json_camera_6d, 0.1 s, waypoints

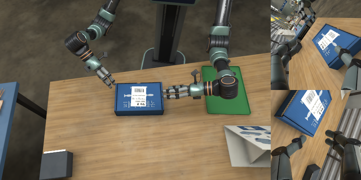R -125 -31 851, 56 75 35, 44 9 -90, 45, tips 0 -31 146, 12 30 146, -12 30 147. L 147 4 789, -91 6 41, 38 -23 89, 91, tips 0 55 145, 12 -53 146, -12 -53 147. Base. Camera 922, -5 -44 -90
{"right": {"position": [-0.125, -0.031, 0.851], "rotation": [0.704, -0.653, 0.278, 0.435, 0.088, -0.896], "gripper": 0.045, "thumb": [0.000, -0.031, 0.146], "index": [0.012, 0.030, 0.146], "middle": [-0.012, 0.030, 0.147]}, "left": {"position": [0.147, 0.004, 0.789], "rotation": [-0.145, -0.971, -0.190, 0.384, -0.232, 0.894], "gripper": 0.091, "thumb": [0.000, 0.055, 0.145], "index": [0.012, -0.053, 0.146], "middle": [-0.012, -0.053, 0.147]}, "base": [0.000, 0.000, 0.000]}

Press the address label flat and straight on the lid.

{"done": true}
